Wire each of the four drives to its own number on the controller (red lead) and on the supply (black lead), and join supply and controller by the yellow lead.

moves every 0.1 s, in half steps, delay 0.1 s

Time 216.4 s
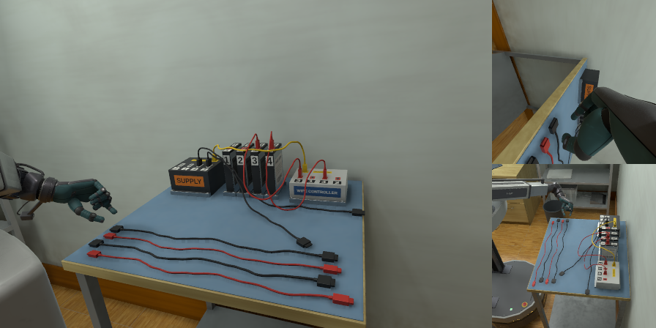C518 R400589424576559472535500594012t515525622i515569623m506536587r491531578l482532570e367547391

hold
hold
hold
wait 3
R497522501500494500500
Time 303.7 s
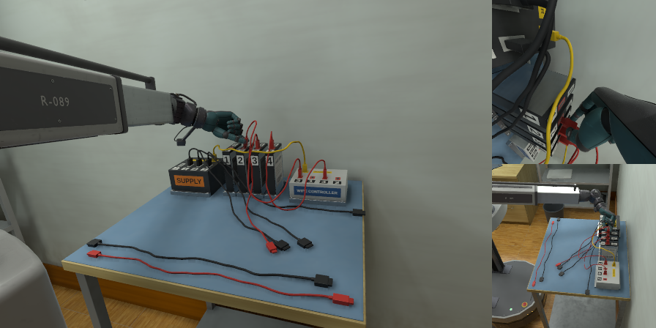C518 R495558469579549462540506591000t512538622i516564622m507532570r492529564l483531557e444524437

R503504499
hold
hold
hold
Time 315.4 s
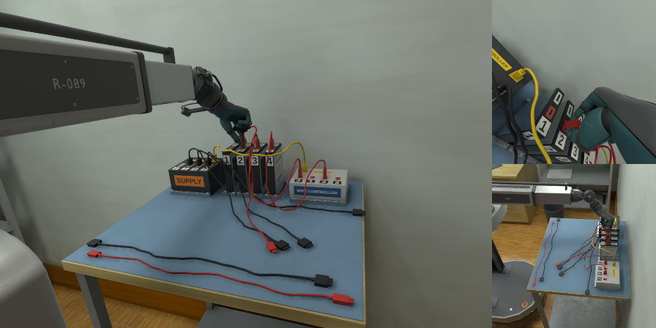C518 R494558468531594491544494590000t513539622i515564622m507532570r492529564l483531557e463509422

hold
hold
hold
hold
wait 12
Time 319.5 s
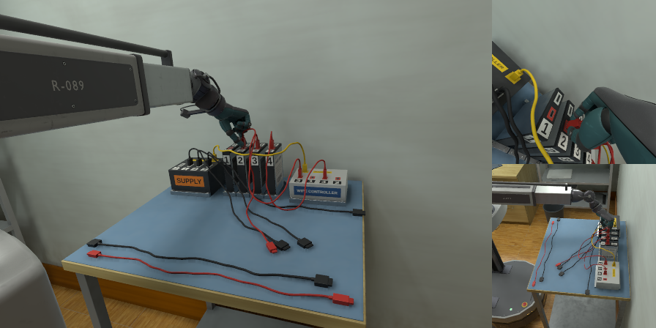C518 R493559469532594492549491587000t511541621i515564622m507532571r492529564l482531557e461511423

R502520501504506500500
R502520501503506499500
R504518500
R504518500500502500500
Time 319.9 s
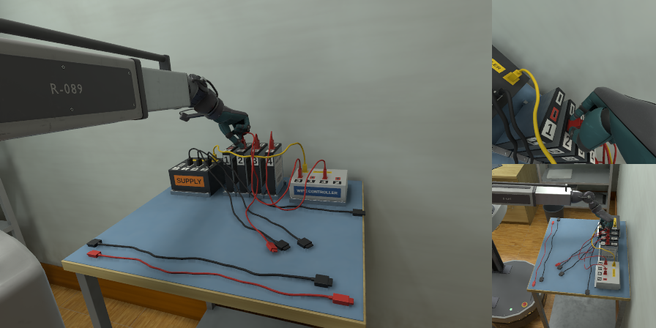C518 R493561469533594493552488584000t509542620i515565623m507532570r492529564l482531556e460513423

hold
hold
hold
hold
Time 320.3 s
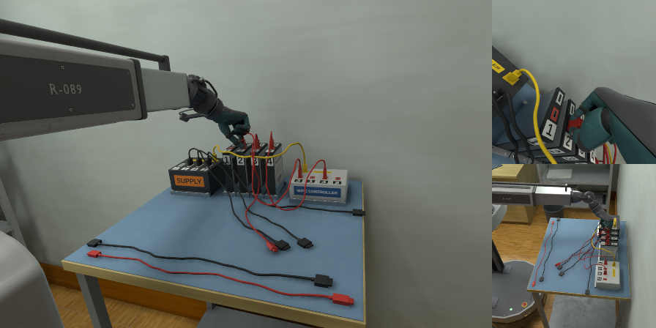C518 R493561469533594493553488584000t508542620i515565623m507533570r492529564l482531556e459514423

hold
hold
hold
hold
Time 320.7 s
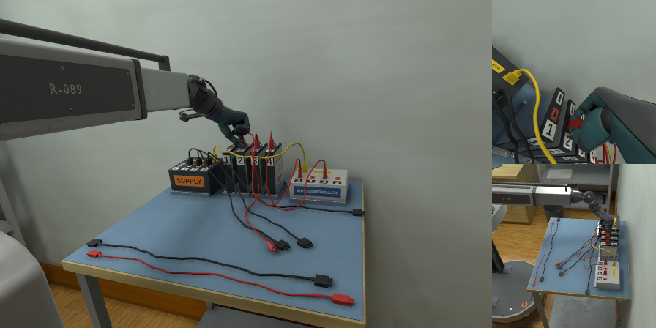C518 R493561469533594493553488584000t508542620i515565623m507533570r492529564l482531556e459514423

hold
R506512501495492502500t511530483i507464485m500500501
R506506501489488504500t509518491i504475492m500500503r500500503l501499504
R506502501491488505500t507499499i501492498m500501510r500500506l500500509
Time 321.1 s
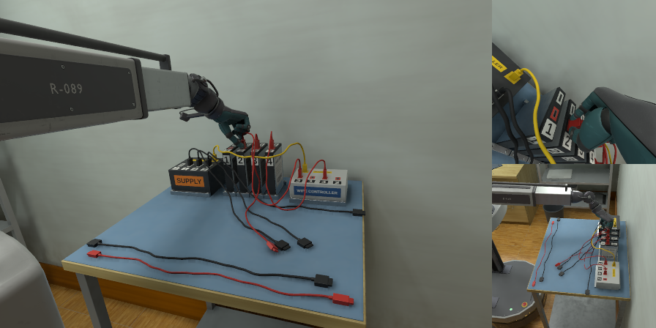C518 R493561469532594491549491587000t510541620i515565623m507532570r492529564l483531557e461512423

R506498501494492504500t506488502i500501500m499503514r499502512l500500511
R504488500496492505500t505488502i500502501m499504513r499502510l500502510
R504478500499492506500t504488502m499504510r499502508
R506472501501490509500t501495500i500501500m500503506r500502505l500502504
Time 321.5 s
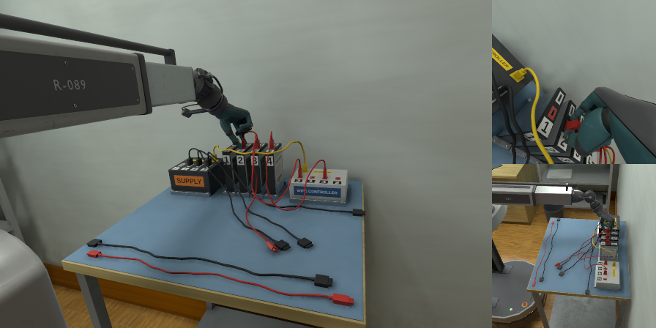C518 R494558469529595491544495590007t515529622i515567623m506536585r491531577l482532569e464509423

R506472501499486513500t500499500m500501503r500501501l500501502
R508476501499488513500t499501500m501500500
R506480502500490511500t499501500m500499499
R504488502
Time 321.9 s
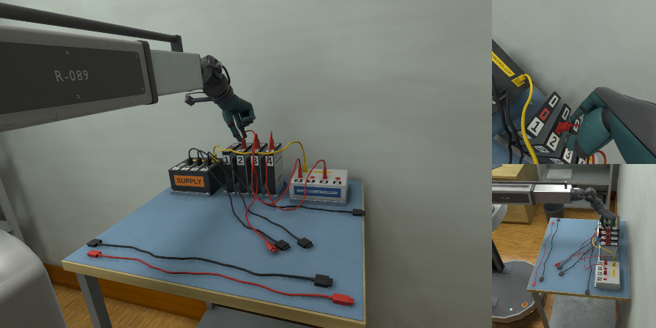C518 R494553469522597492536499593009t515528622i515567623m506537588r491532579l482532570e469503422

Rr500499499
R502500501
hold
hold
hold
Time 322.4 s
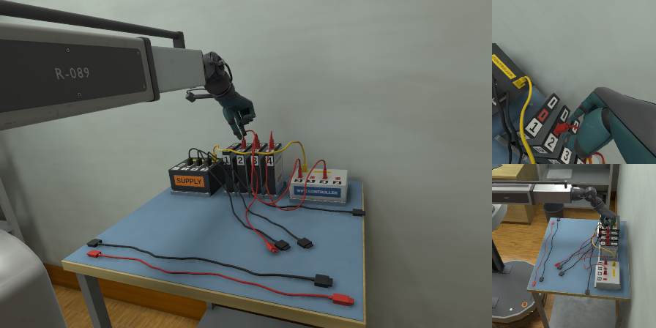C518 R495552469521597492535499594008t515528622i515567623m506536587r491531578l482532570e470502422

R487470505t500502500i500497500
R469442506498502499500t501508498i501491499m500499498r500500498l501500499
R460442483495506496500t500502500i500497500m500500499r500500499l500500501
R459454454493510495500i500502500l500500501
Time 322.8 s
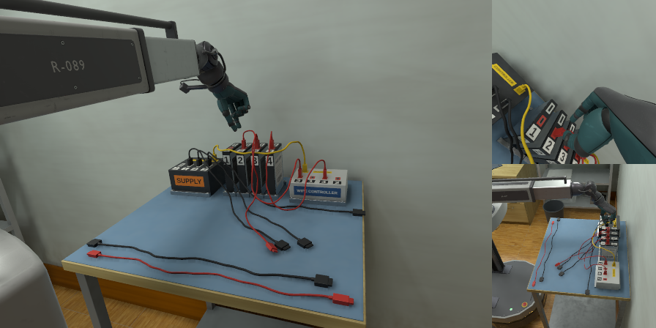C518 R489543468523597491537500593001t516533621i516561622m506536586r491531578l482532570e464494422

R466472427493510495500m500501501
R474492408493510495500
R477502401492510494500t500499500
R480504400492512492500
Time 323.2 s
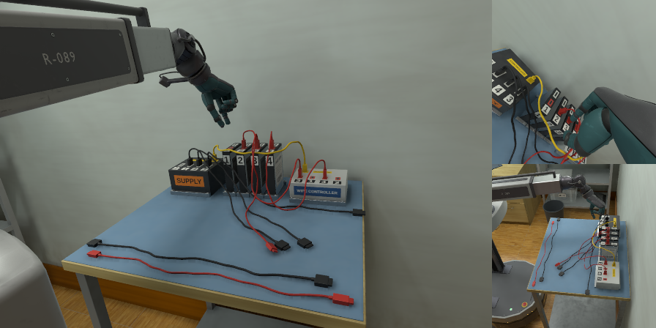C518 R483539452526596485543502590005t515530622i516565623m506537587r491531578l482532570e457491411

R486510400491514492500
R495518400487516490500
R508528405486520487500
R519538410484524487500
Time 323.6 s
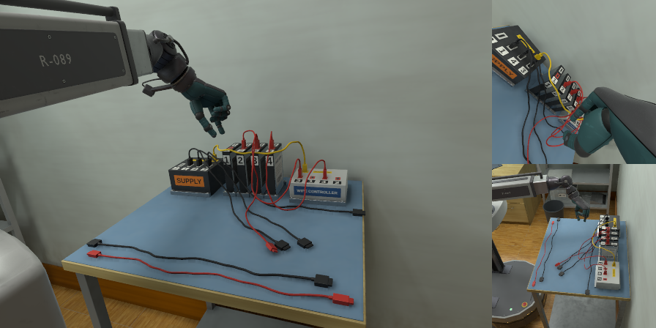C518 R481542427531591474555505583006t515530622i516565623m506537587r491531578l482532570e448495391

R527546416482528486500
R532550420481528483500
R535550424479528482500
R538552427481528483500
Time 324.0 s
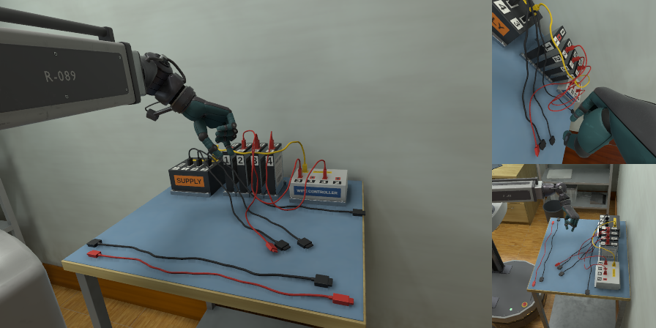C518 R487552408534583456572507569006t515530622i516565623m506537587r491531578l482532570e448505385

R539560434481528483500
R540570443481528483500
R540582458481528483500
R540590472483526484500
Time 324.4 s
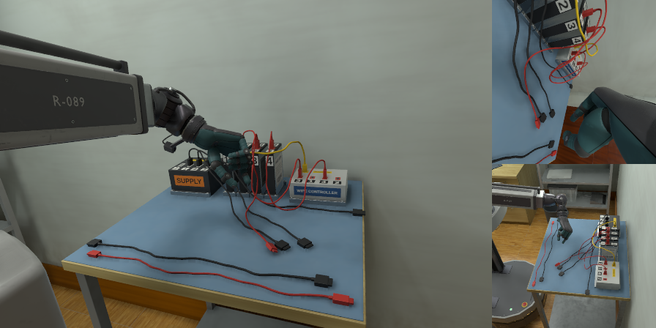C518 R494564396533573441584506554006t515530622i516565623m506537587r491531578l482532570e450516384

R540596487485522485500
R539592499486520487500
R531576504489516491500
R520554504493510495500
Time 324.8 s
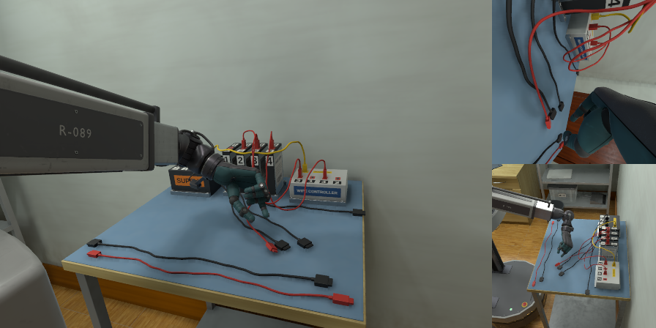C518 R502583393529563428592501539006t515530622i516566623m506537587r491531578l482532570e456538392

R512530503497506497500
hold
R503502499
hold
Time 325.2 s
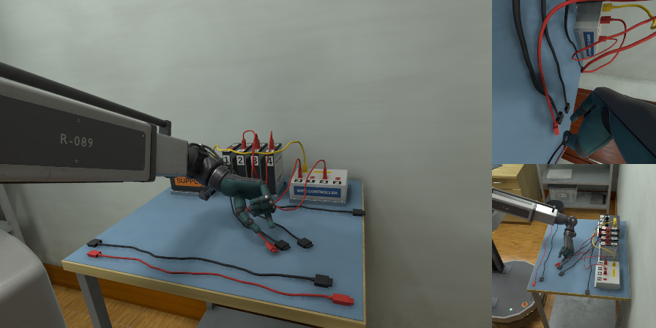C518 R504589393528560425594500535006t515530622i516566623m506537587r491531578l482532570e459546396

hold
hold
R509510478t500499500i500501500
R519518451500498500500
R523520442500496500500
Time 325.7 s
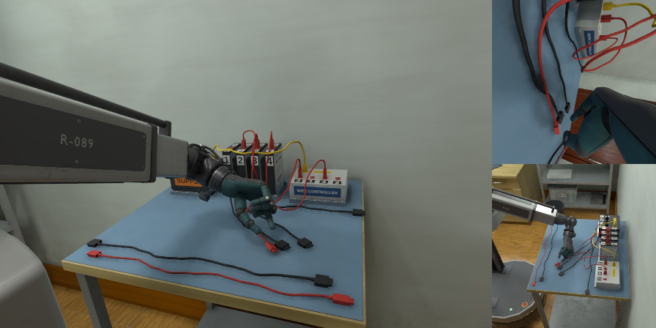C518 R506590389528560425594500535006t515530622i516566623m506537587r491531578l482532570e460548391

R522522444t500499500
R519526456500498500500
R512528472
R502520501
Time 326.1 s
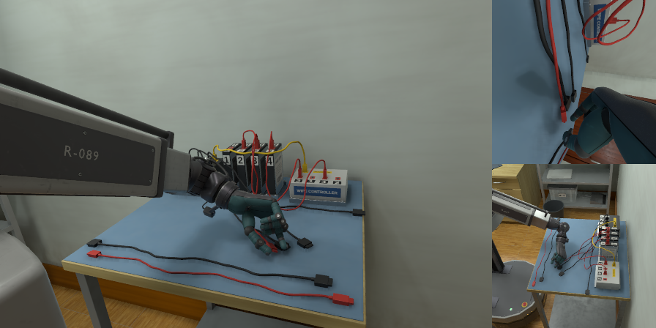C518 R509595379530560426593500537007t515529622i516566623m506537587r491531578l482532570e462550383

R492510525
R486504538
R486502538
R488504532i499500500
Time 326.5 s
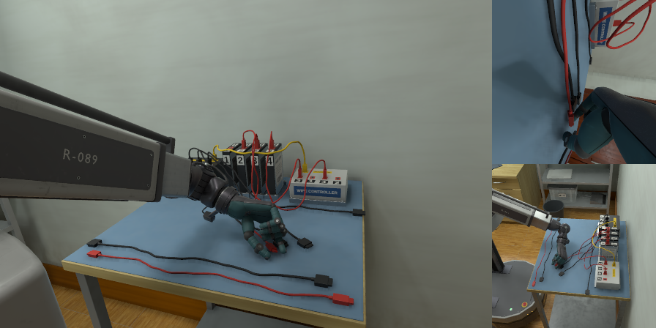C518 R508598382530560426593500537008t515529622i516566623m506537587r491531578l482532570e461553386

R492506525
R496506515
R499504506t503500501
hold
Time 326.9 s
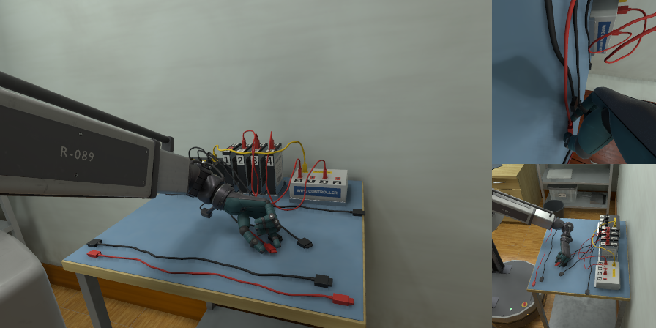C518 R506598388530560426593499537008t513529622i515567623m506537587r491531578l482532570e459554391

hold
R502504501501500503500t503502500i500498500
R502506501t503505500i501495499
R502506501500500500500t502506500i501494499
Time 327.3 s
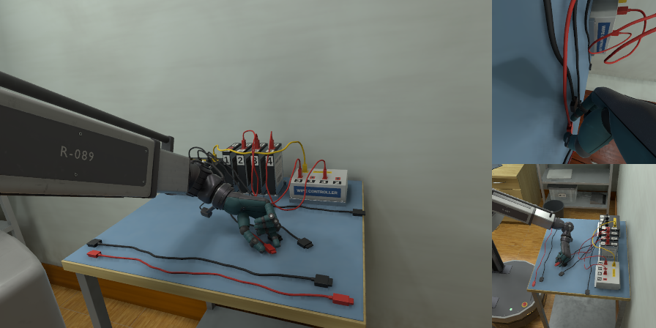C518 R506598388530561426593500537007t513529622i515567623m506537587r491531578l482532570e460553391

R502506501498500499500t502506500i500496500
Rt502506500i500498500
Rt502506500
Rt503506499i501496499
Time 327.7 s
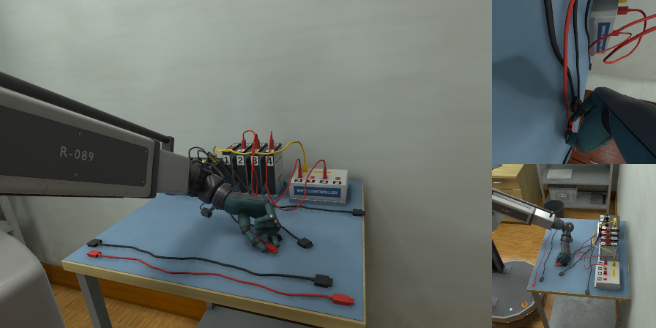C518 R506598388530560426593500537002t513533623i515565623m506537587r491531578l482532570e459554391

Rt503507499i501495499
Rt502502499i500499500
Rt503507497i501494499m500499499r500500499l501500500
Rt504513494i502487497m500498496r500499496l501499497
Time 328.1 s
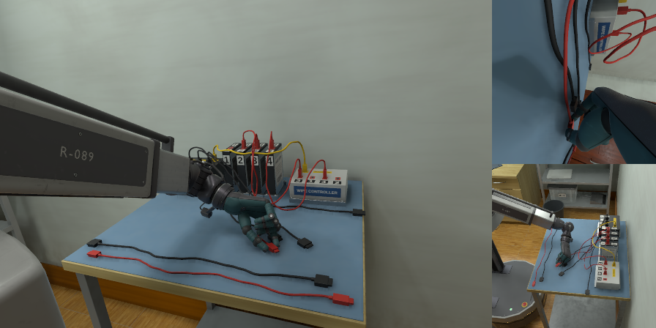C518 R506598388530560426593499537000t513537622i515565623m506537587r491531578l482532570e459554391

R502502501t504518492i503482495l502499496
R502496501501500503500t503516494i503482496m500498496r500499496
R502472501m501498496r500499496l502500496
R504444502502498501500t502513495i502485496m501498496r500499496l502500496
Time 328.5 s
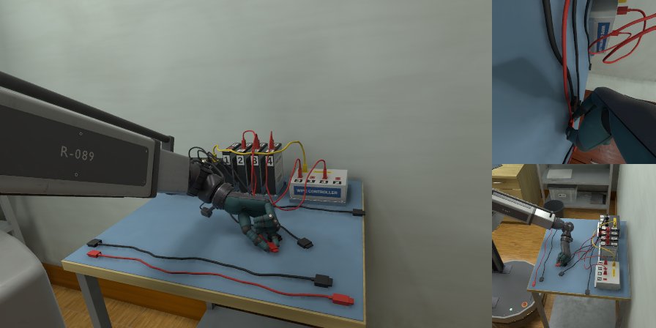C518 R506598388530561426593500537000t514539621i516564622m506535584r491530575l483531567e460553391

R513424510508492506500t501509497i500493499m500498496r500499496
R523412518516486509500t501508497i500495499m500499496r500499496l501499496
R532410522521480511500i501493499m500499496r500499496l500499496
R537414526524478515500t501510496i501490498m500499496r500499496
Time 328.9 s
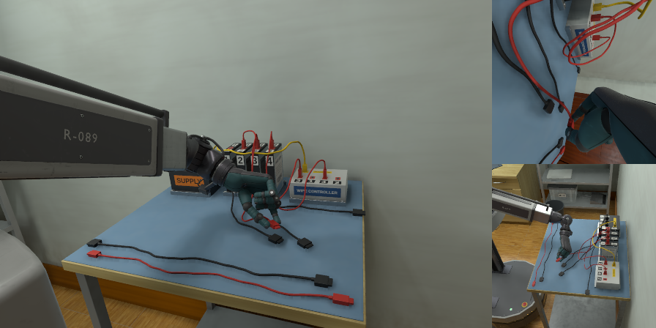C518 R509580391532568434590501544000t514538622i515564622m507533579r492529570l484530561e463532386

R538416527526478515500t502512496i502489498m500499496r500499496l500500498
R538416527527476514500t502514495i502487497m500499496r500500496
R538416529527476514500t502516494i502486497m500499496l500501499
R539416530527478514500t502517493i502484496m500499496r500500497
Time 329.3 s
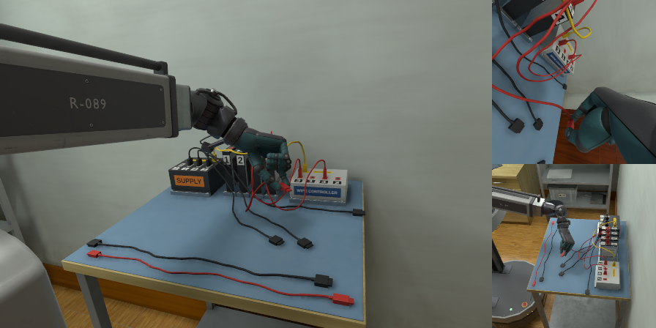C518 R516563397532582452582501557000t514537622i516563622m507532575r492528567l483530558e469516380

R543420531527478514500m500500497r500500497
R549426538526478515500m500500497l501500500
R556438552524478515500m500501498
R564450564524480515500
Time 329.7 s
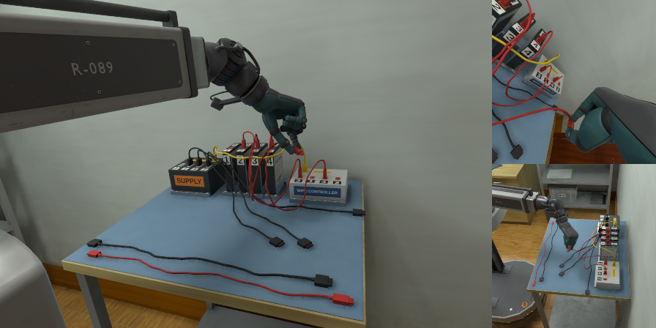C518 R525546405528593475571498570000t513537622i516563622m507532571r492528565l483531557e481499374

R569464573522482516500
R572478576518484514500
R572488581518486514500
R574492582518486514500
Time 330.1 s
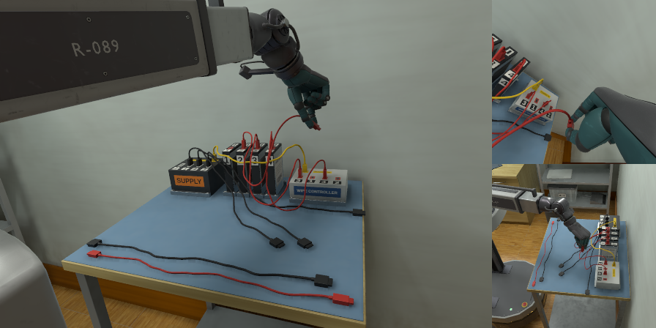C518 R539537421519598493561494579000t513537622i516562622m507533570r492528565l483531556e500491381

R574502582517486516500
R569518577516486520500
R554554558513486525500
R534588536512486529500
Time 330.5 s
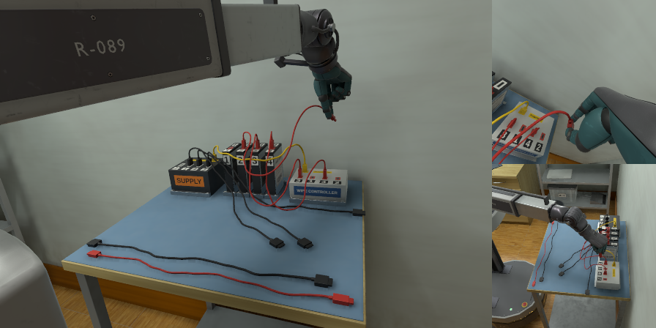C518 R555537439507600506553491584000t513537622i516562622m507533570r492528565l483531556e523491392

R520606519509488530500
R508612506505490528500
R504610500503490528500
R504600500504490526500
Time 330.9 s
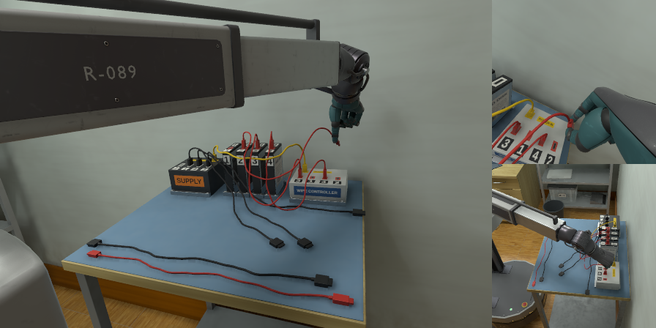C518 R559558444485598512546496589000t513537622i516562622m507533570r492528565l483531556e539509395

R502574501503492519500
R502550501501496513500
R500526500t502515494i502488497r500501498
R500510500t501509497i501493499
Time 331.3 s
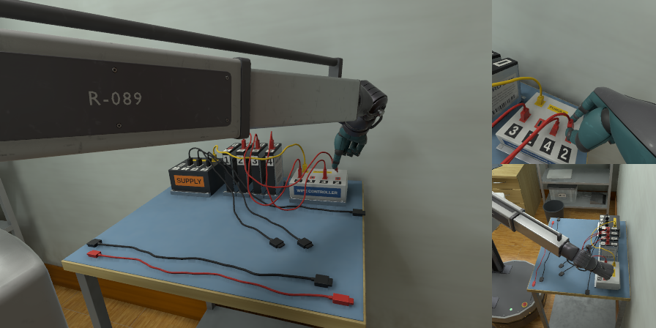C518 R559574444469594513541501591000t513537622i516562622m507533570r492528565l483531556e548524395

R500502500500500500500t501507497i501495499
Rm500500501
Rt502508497r499500499l500500502
hold
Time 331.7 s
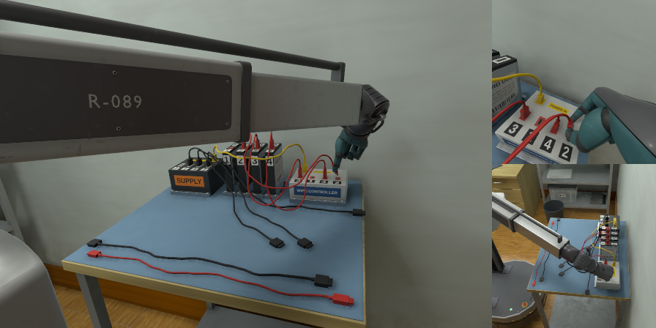C518 R559576444468594513541501591000t513536622i516563622m507533570r492529564l483531556e548525394

hold
hold
hold
R497500501
hold
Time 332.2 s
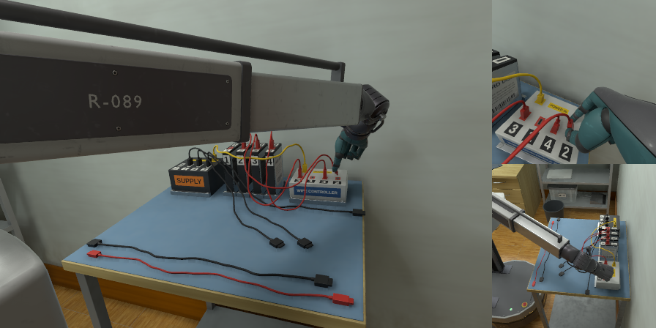C518 R559576444468594513541501591000t513536622i516563622m507533571r492529564l483531557e548525395

hold
hold
R503502497495506502500
R508506497489514504500
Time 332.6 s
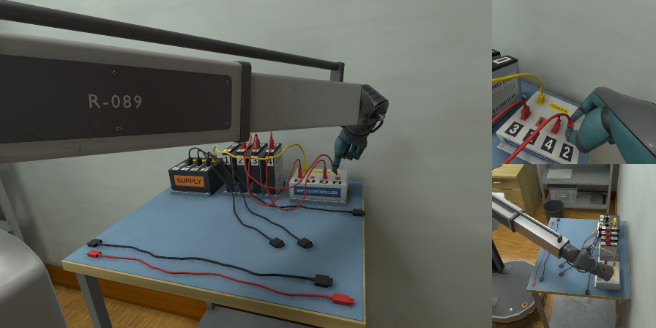C518 R559576444468594512543503590000t513536622i516563622m507533571r492529564l483531557e548525395

R508506497489516504500
R507506499489516504500
R503504499
R497504501
